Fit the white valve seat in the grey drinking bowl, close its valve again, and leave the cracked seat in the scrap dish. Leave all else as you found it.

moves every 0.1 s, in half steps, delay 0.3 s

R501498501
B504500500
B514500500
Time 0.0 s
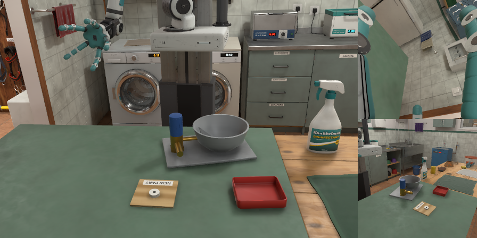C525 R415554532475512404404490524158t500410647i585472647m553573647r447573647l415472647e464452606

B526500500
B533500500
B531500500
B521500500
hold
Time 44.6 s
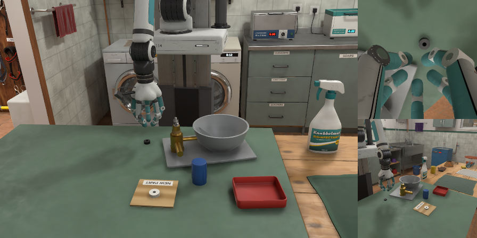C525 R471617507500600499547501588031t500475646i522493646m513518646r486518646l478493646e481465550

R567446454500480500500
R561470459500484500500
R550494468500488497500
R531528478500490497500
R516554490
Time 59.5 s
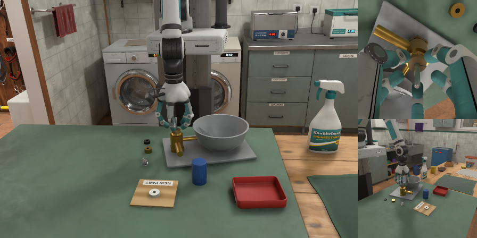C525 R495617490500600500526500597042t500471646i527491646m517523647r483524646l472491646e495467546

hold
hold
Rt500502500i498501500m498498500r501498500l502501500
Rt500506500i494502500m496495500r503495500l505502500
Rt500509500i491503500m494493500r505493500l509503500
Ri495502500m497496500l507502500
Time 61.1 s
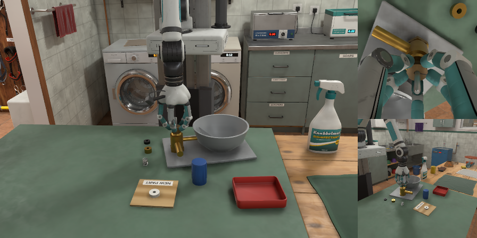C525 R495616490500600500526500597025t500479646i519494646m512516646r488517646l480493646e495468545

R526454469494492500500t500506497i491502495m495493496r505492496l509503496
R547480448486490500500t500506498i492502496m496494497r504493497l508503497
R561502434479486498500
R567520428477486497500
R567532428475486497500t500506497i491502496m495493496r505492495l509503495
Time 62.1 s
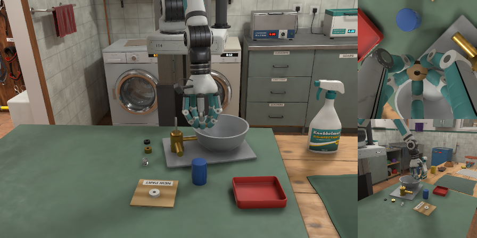C525 R518606464503597475510524597025t500480646i519494646m512516646r488517646l481493646e505466547

R565542427496492499500
R565542427499492499500
R564542428499492499500
R557540435499492499500
R548536447
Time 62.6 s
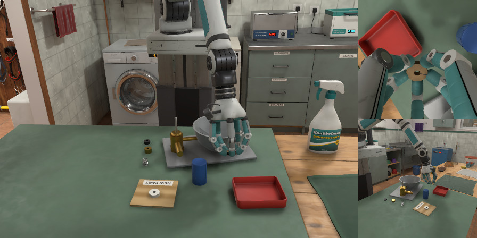C525 R536618443508594468502532595024t500480646i519494646m512516646r488517646l481493646e513483534

R533530462497496500500
R519522479
R507510493t500507497i491502496m495493497r505492496l509504496
Rt500506498i493501497m496495498r503494497l507503497
Rt500506497m496495497
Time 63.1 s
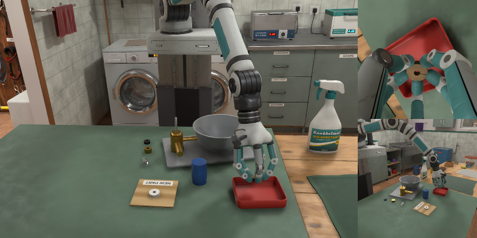C525 R549629428509594468497533594024t500480646i519494646m512516646r488517646l481493646e520505526

Rl508503496
R499504501
R501520499
R503532497
R501532499
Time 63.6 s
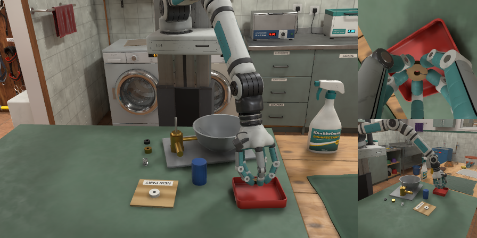C525 R550629427510594467497533594025t500480646i519494646m512516646r487517646l480493646e521507525

R500524503
R499510504
hold
hold
hold
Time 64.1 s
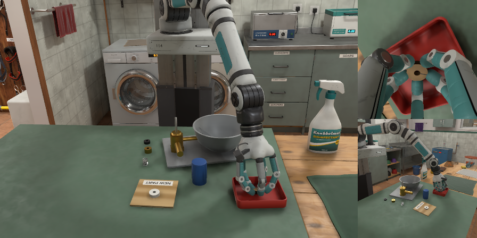C525 R551637426510594468497533594025t500480646i519494646m512516646r487517646l480493646e521514524

R499498501t500503498i495500498m498496498r502496498l505502498
Rt500501500i499500500m500499500r500499500l501500500
Rt500499500i501500500m500501500r500501500l499500500
Rm500501500r500501500
Rt500499500i501500500m500501500r499501500l499500500
Rt500499500m501501500l499500500
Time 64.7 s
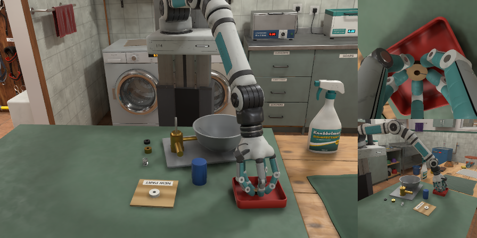C525 R551637426510594467497533594027t500479646i520493647m512517647r487518647l480493647e521514524

Rt500496500i504498500m502503500r497503500l496499500
Rt500494500i507498500m504505500r496505500l494498500
Rt500494500i506498500m504505500r497504500
hold
hold
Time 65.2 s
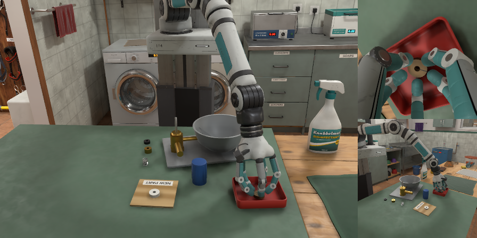C525 R551637426510594467497533594033t500476646i523493647m514519647r485520647l477493647e521514524

hold
R497488503
R497468503
R497448503
R491438503
R476444504501502501500
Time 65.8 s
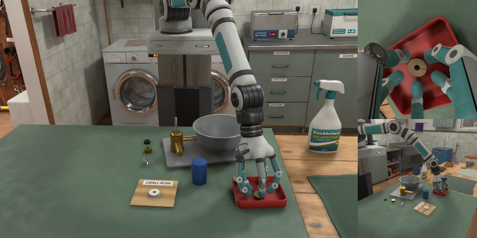C525 R551637426510594467497533594042t500471646i528491647m517524647r483523647l472491647e521514524

R450454504503506500500
R426468505501510499500
R408484507500514500500
R400494507499516501500
R397500507500516500500
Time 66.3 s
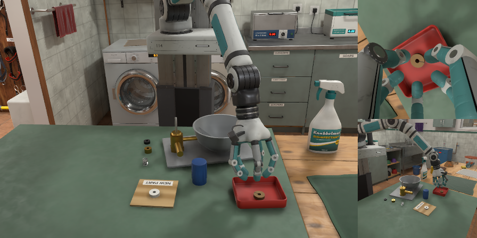C525 R547624427509594468498533594042t500471646i528491647m517524647r483523647l472491647e518502526

R397502507503514500500
R400504507510514501500
R402504507520516503500
R404504505525516503500
R404504502530514502500
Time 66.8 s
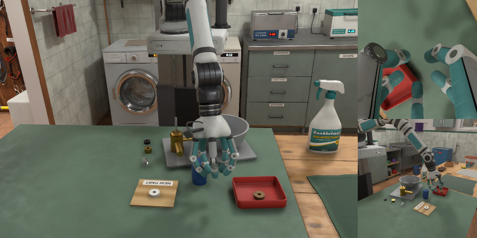C525 R521622428505594467511532594042t500471646i528491647m517524647r483523647l472491647e506496526

R405508504531514500500
R411514504528514500500
R421524505518514502500
R438532505508510500500
R462534504503506500500
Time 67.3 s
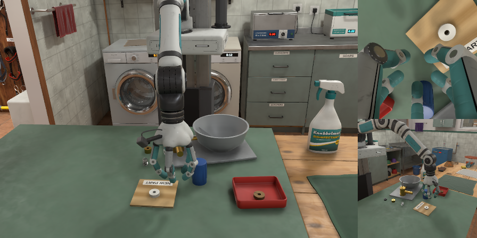C525 R492624430501600491525509596042t500471646i528491647m517524647r483523647l472491647e494507522

R480530503
R494516503
hold
hold
hold
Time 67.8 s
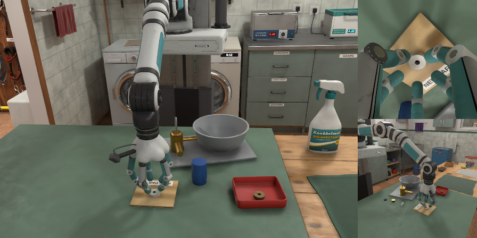C525 R478633430500600500533500594042t500471646i528491647m517524647r483523647l472491647e487520519

hold
R501512504
R504524507
R504528507
R501522504
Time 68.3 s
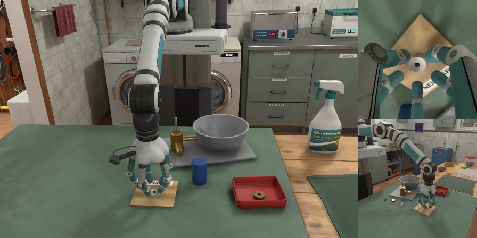C525 R478633430500600500533500594042t500471646i528491647m517524647r483523647l472491647e487521519

R500514503
hold
Rl499499500
Ri501499500r499501500
Rt500501500i499500500m499499500r501499500l501500500
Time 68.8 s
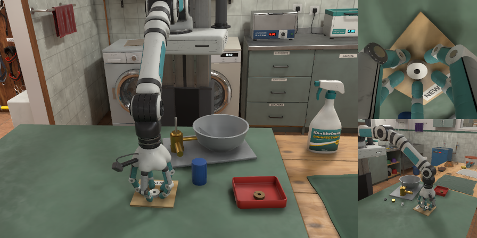C525 R479639431500600500533500594042t500471646i528491647m517524647r483523647l473491647e488525519

Rt500505500i495501500m497496500r503496500l505502500
Rt500508500i492502500m495493500r505493500l508503500
Rt500510500i490503500m494491500r506492500l510503500
R499502504t500503499i496501498m497496498r503496498l504501498
Rt500505497i492503496m495493496r505493496l508503496
Rt500508496i488504494m493490494r507490494l512504494
R499498504i489504495m494491495r506491495l511504495
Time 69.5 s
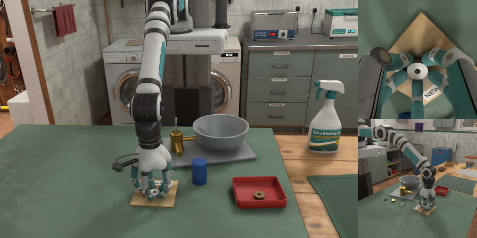C525 R479639431500600500533500594028t500478647i521493647m513518647r487518647l479493647e488525519

R499490504t500507497
R500470506
R501446510
R506430528500498500500l510503495
R511426551
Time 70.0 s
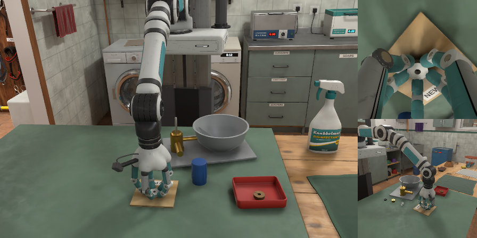C525 R479639431500600500533500594025t500480646i519493646m512517646r488516646l481494646e488524519

R517428571500498500500
R519434585
R521440592501498499500
R522448596501496499500
R524454598
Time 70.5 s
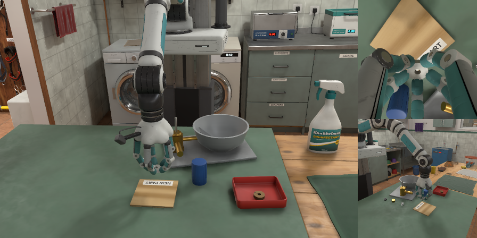C525 R481622441500600499532501595025t500480646i519493646m512517646r488516646l481494646e489500524

R523456601503496500500
R523458601503494500500
R524460598
R521468589500496500500
R518478578501496499500
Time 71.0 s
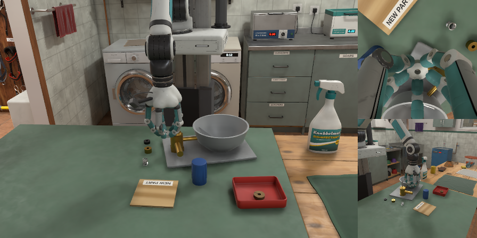C525 R488608466500600499529501596025t500480646i519493646m512517646r488516646l481494646e492473540

R514496557501496499500
R507512535
R503512517
hold
R497498503
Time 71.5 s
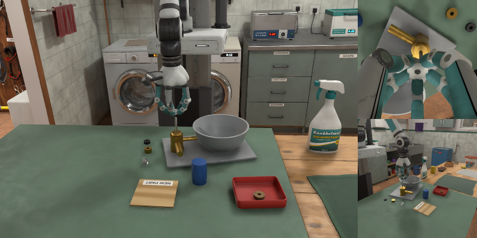C525 R494601488500600499525501597025t500480646i519493646m512517646r488516646l481494646e495460554

hold
hold
hold
R499502501
R499508501
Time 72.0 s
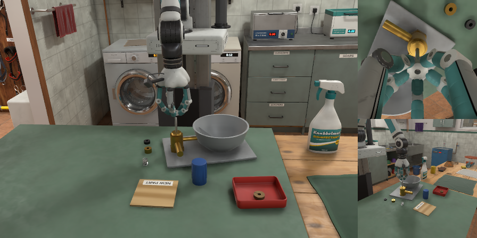C525 R495603490500600500525500597025t500480646i519493646m512517646r488516646l481494646e495460554

R499512501
R499516501
R499518501
R499520501
R499524501
R497528503
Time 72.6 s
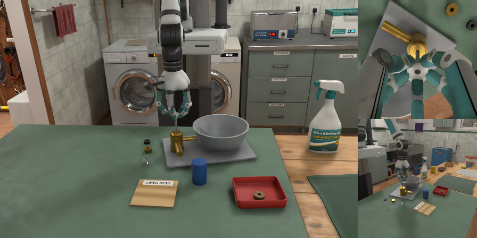C525 R495606490500600500525500597025t500480646i519493646m512517646r488516646l481494646e495462552

R497528503
R499528501
R499528501
R499526501
R497518503
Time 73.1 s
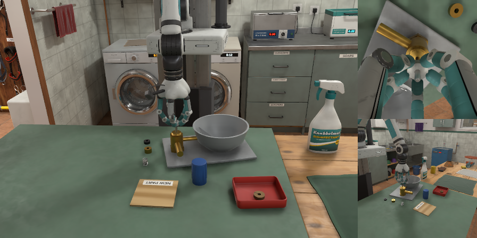C525 R495613490500600500525500597025t500480646i519493646m512517646r488516646l481494646e495466547

R497512503
hold
R499500501
hold
hold
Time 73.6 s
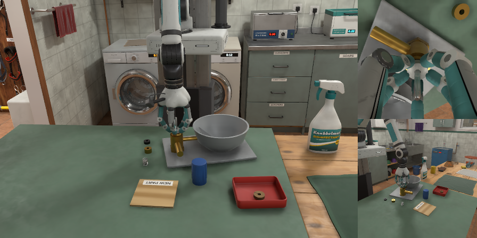C525 R495620490500600500525500597025t500480646i519493646m512517646r488516646l481494646e495470543

Rt500503498i495502497m497495498r503496498l506501497
Rt500499500i499500500m500499500r500499500l501500500
Ri501500500m500501500r500501500l499500500
Rm500501500
Rt500499500i501500500m501501500r500501500l499500500
Rr499501500
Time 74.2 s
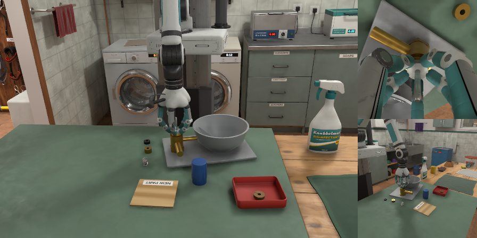C525 R495620490500600500525500597025t500480646i520493646m512517646r488517646l480494646e495470543

Rt500495500i504498500m503503500r497503500l495498500
Rt500495500i505498500m503504500r497504500
Rm502503500
Rt500498500
R500484503r499501500
R499458501
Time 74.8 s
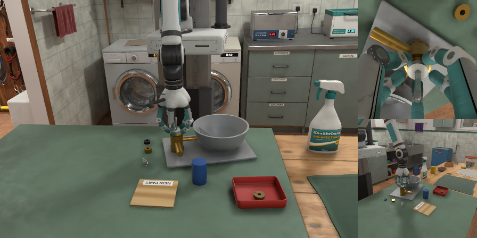C525 R495620490500600500525500597036t500474646i525492646m515521646r485521646l475492646e495470543

R497434503
R497420506
R489426506501502501500
R472444506501506501500
R450472507501512499500
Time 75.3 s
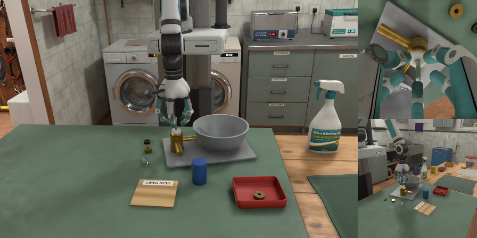C525 R494610490500600499525501597039t500473646i526491646m516522646r484523646l474492646e495465548

R428496510501518499500
R421520511500520500500
R429540511499518501500
R443560511500514500500
R455578508500510500500
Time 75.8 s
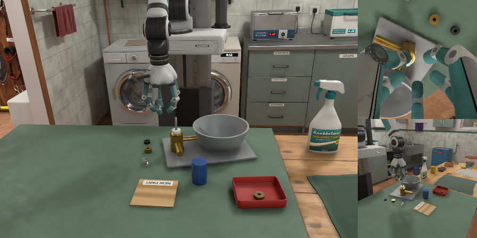C525 R482601492500600500535500594039t500473646i526491646m516522646r484523646l474492646e491459556

R467588507499506501500
R480590506499504501500
R490578504
R494560503500502500500
R497536503
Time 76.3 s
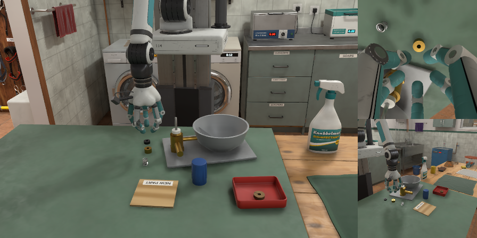C525 R470619493500600500544500590039t500473646i526491646m516522646r484523646l474492646e482469545

R500514503
hold
hold
hold
R499514501
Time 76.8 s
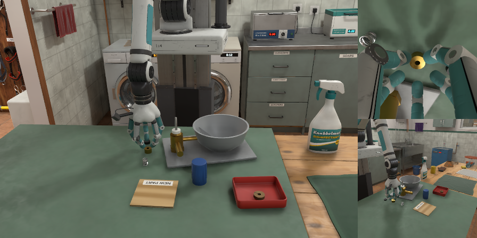C525 R469633494500600500545499589039t500473646i526491646m516522646r484523646l474492646e479479538

R497530503
R497534503499500501500
R499526501
R500514503
hold
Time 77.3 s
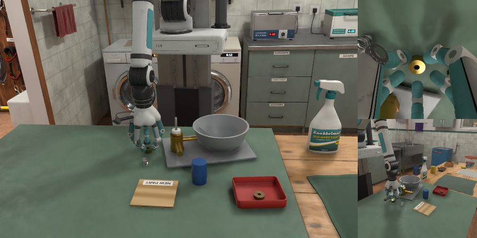C525 R469637494500600500545500589039t500473646i526491646m516522646r484523646l474492646e479481536

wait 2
Rt500502500i498501500m498497500r502498500l503501500
Rt500506500i494502500m496495500r504495500l506502500
Rt500509500i491503500m495492500r505492500l509503500
Rt500510501i490503500m497496500r506492500l507502500
Rt500504501i495502500m497496500r503496500
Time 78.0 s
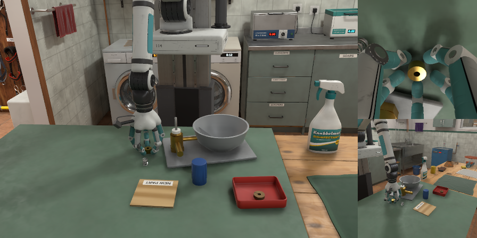C525 R469640494500600500545500589039t500473646i526491646m516522646r484523646l474492646e478484534

Rt500500499i499501499m499499499r501499499l501500499
Rt500503497i495502497m496494497r503495496l506502497
Rt500507495i490503494m494491494r506491494l510503494
Rt500509496i488504494m493490494r507489494l512504494
Rt500508496r507490494
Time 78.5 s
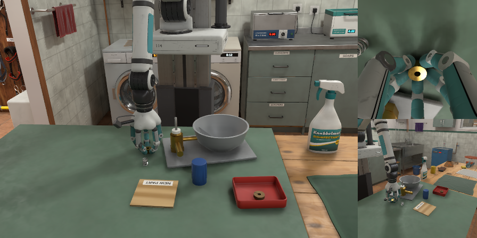C525 R469640494500600500545500589023t500481647i518494647m512516647r488516647l481494647e479484534

R499496501
R499494501
R500480503
R500458503
R503432500
